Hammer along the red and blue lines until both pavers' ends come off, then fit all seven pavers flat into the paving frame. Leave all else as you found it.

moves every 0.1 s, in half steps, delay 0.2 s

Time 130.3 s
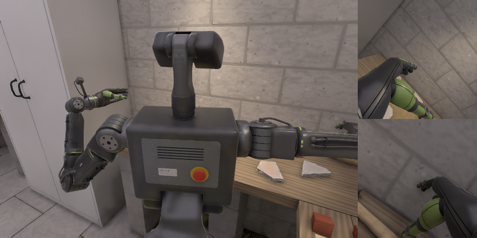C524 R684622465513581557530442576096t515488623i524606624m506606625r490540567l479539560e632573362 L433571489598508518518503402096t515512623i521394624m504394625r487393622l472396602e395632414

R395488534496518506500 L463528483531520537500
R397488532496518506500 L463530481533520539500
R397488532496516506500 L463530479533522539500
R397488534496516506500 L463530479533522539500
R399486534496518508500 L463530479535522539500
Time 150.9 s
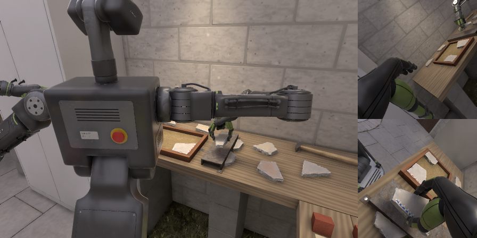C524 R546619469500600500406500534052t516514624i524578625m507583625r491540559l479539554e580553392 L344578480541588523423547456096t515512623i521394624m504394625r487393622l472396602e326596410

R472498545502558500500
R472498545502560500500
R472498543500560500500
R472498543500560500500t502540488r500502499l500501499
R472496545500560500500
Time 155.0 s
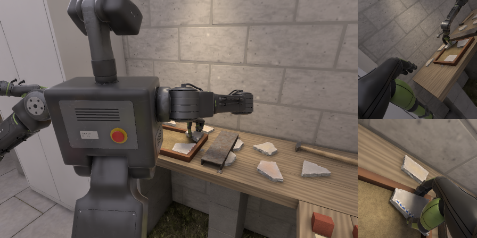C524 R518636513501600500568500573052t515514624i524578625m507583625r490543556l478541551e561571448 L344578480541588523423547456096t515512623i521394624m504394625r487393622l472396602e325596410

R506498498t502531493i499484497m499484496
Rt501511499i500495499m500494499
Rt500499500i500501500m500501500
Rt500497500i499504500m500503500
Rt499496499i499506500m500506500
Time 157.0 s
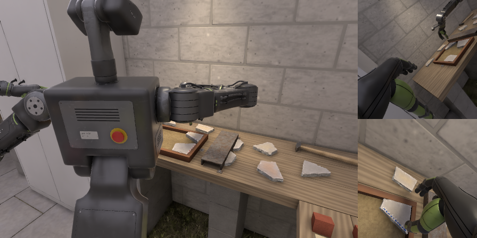C524 R520616514501600500568500573068t515505624i523588625m506588626r490540566l479539559e563562447 L344578480541588523423547456096t515512623i521394624m504394625r487393622l472396602e325596410

hold
hold
Re498520498
Re494548494
Re492562490
R502498498e488558492
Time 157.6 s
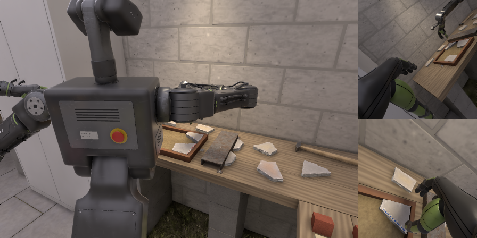C524 R520616514501600500568500573068t515505624i523588625m506588626r490540566l479539559e563564447 L344579480541588523423547456096t515512623i521394624m504394625r487393622l472396602e325596410

Re486556493
Re482558493
Re480556493
Re476558493
Re470558493
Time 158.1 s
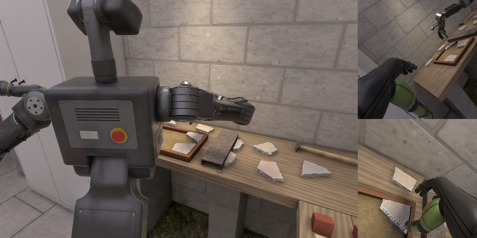C524 R520616514500600499568500573068t515505624i523588625m506588626r490540566l479539559e560579445 L344579480541588523423547456096t515512623i521394624m504394625r487393622l472396602e326596410

Re466558493
R502498500e462556493
Re458556494
Re466542495
hold
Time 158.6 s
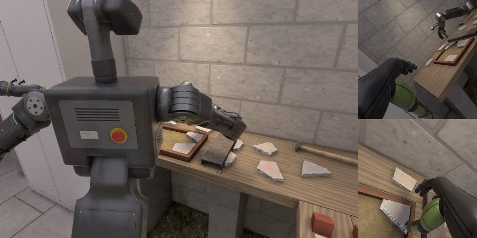C524 R520616514500600499568500573068t515505624i523588625m506588626r490540566l479539559e552595443 L344578480541588523423547456096t515512623i521394624m504394625r487393622l472396602e326596410

hold
R516498487504498496500t500498500i500502500m500502500
R535498475508498494500t500487500i500513500m500514500
R559498460512496492500t500483499i500517499m500518500
R574498449516494489500
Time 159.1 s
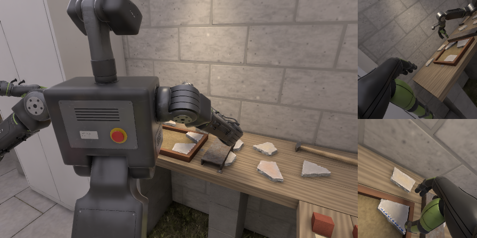C524 R522616512502600501568498573070t515504624i523590625m506589626r490540566l479539559e549600441 L344579480541588523423547456096t515512623i521394624m504394625r487393622l472396602e326596410

R586500443518492487500
R590500441518492487500
R590498439518494487500
R586498441516494487500
R570498453510494490500
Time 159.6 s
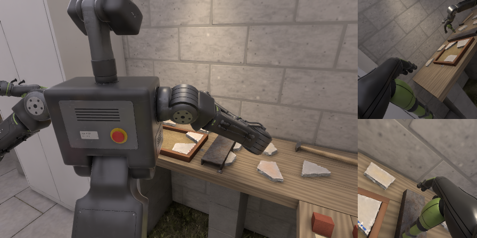C524 R544616499512598517562479575096t515488623i523606624m506606626r490540566l479539559e566595416 L344578480541588523423547456096t515512623i521394624m504394625r487393622l472396602e326596410

R555498464506494492500e538384445
R551500468504496492500
R547500472502496492500
R545500472502496494500e501320528
R547498470502496494500
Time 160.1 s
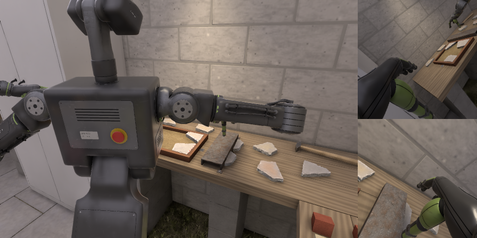C524 R562616488520595525556468576096t515488623i523606624m506606626r490540566l479539559e580565395 L344578480541588523423547456096t515512623i521394624m504394625r487393622l472396602e326596410

R551496468500498494500
R563496462498498494500
R580498451498496492500
R592498445496496490500
R592498443492496492500
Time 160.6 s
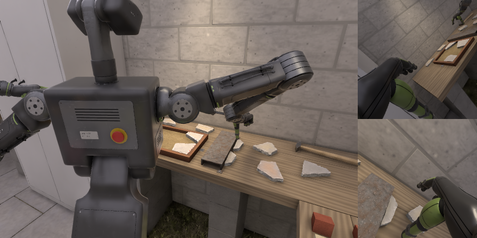C524 R576616479525593526551464578096t515488623i523606624m506606626r490540566l479539559e577529398 L344578480541588523423547456096t515512623i521394624m504394625r487393622l472396602e325596410

R592498445490496496500
R592498447490494498500e485474473
R592498447490494502500e489486468
R592498445488494506500
R594498445486494510500
